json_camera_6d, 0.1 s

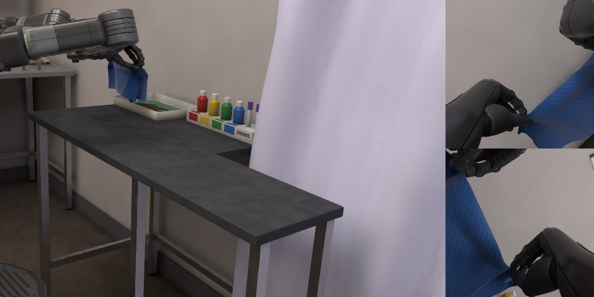R -290 -283 1802, 69 59 42, 40 -79 46, 0, tips 14 38 123, 21 50 125, 5 48 123, -12 47 122, -28 49 109. L -410 -334 1925, 30 75 59, -81 53 -26, 0, tips 17 -47 125, 21 -61 125, 3 -52 127, -13 -49 122, -27 -51 109. Base. Camera 445, 7 -96 -28
{"right": {"position": [-0.290, -0.283, 1.802], "rotation": [-0.603, 0.152, 0.783, 0.399, -0.792, 0.462], "gripper": 0.000, "thumb": [0.014, 0.038, 0.123], "index": [0.021, 0.050, 0.125], "middle": [0.005, 0.048, 0.123], "ring": [-0.012, 0.047, 0.122], "little": [-0.028, 0.049, 0.109]}, "left": {"position": [-0.410, -0.334, 1.925], "rotation": [0.505, 0.404, -0.762, -0.809, 0.528, -0.257], "gripper": 0.000, "thumb": [0.017, -0.047, 0.125], "index": [0.021, -0.061, 0.125], "middle": [0.003, -0.052, 0.127], "ring": [-0.013, -0.049, 0.122], "little": [-0.027, -0.051, 0.109]}, "base": [0.000, 0.000, 0.000]}

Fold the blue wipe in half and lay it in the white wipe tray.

{"right": {"position": [-0.289, -0.284, 1.804], "rotation": [-0.558, 0.186, 0.809, 0.402, -0.792, 0.460], "gripper": 0.000, "thumb": [0.017, 0.048, 0.119], "index": [0.020, 0.041, 0.121], "middle": [0.005, 0.048, 0.123], "ring": [-0.012, 0.047, 0.122], "little": [-0.028, 0.049, 0.109]}, "left": {"position": [-0.408, -0.335, 1.926], "rotation": [0.506, 0.404, -0.762, -0.809, 0.529, -0.256], "gripper": 0.000, "thumb": [0.016, -0.063, 0.119], "index": [0.020, -0.055, 0.123], "middle": [0.004, -0.043, 0.123], "ring": [-0.013, -0.049, 0.122], "little": [-0.028, -0.051, 0.109]}, "base": [0.000, 0.000, 0.000]}
